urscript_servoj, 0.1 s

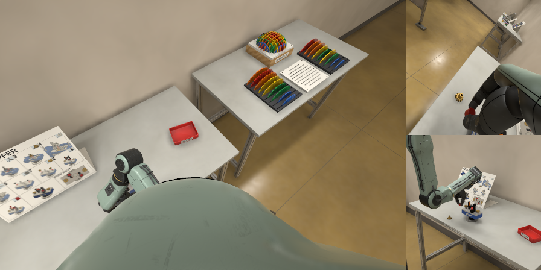R joints -31 0 108 38 -103 -79, 323 290 168, 0 1 -100, -50 87 1, 3, tips 20 42 148, 21 73 150, 8 54 76, -13 51 68. Torso joints 842. Base. Camera 97 -11 988, 53 -8 -85, -15 -99 0
servoj([-0.5397, 0.0004, 1.8779, 0.6714, -1.8010, -1.3731])
rq_move(249)
set_thumb([0.020, 0.042, 0.148])
set_index([0.021, 0.073, 0.150])
set_middle([0.008, 0.054, 0.076])
set_ring([-0.013, 0.051, 0.068])
set_torso([0.842])
set_base([0.000, 0.000, 0.0000])

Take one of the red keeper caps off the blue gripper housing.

servoj([-0.5343, -0.0486, 1.7785, 0.6545, -1.6921, -1.4658])
rq_move(255)
set_thumb([0.021, 0.055, 0.144])
set_index([0.023, 0.059, 0.146])
set_middle([0.008, 0.053, 0.077])
set_base([0.000, 0.000, -0.0002])
